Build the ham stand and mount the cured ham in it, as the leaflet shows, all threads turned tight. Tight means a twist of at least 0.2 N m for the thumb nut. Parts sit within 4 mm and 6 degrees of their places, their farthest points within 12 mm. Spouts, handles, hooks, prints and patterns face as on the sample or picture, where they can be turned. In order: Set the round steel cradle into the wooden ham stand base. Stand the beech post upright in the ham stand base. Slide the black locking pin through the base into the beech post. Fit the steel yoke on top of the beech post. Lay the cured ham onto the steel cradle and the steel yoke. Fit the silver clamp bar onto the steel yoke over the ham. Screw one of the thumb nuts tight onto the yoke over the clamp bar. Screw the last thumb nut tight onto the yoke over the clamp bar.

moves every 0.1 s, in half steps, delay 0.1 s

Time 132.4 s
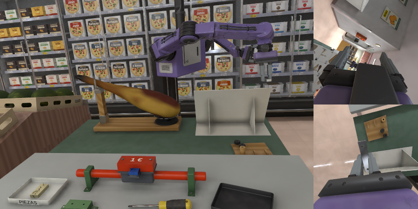C517 R619566533500598481402504521019e536505561 L678555684547503412532406514094e597505775

L494496499 B477501445
B473502437
L498498499 B469502430
R497498501 L500500500 B467502424
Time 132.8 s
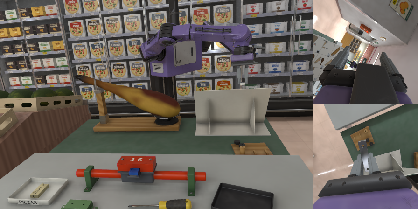C517 R589566527498598481407505536019e516505566 L670555668533503406534406509094e603505771

B467502422
B467503420
B467503422
B468502427
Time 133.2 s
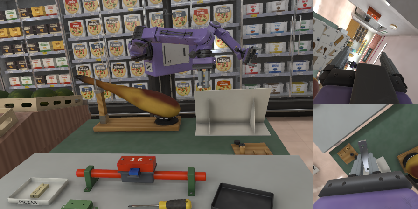C517 R538566529493598482419505559019e474505588 L654555644508503400535406500094e617505760

B470502434
B474502440
R504498502 B478501448
B483501461
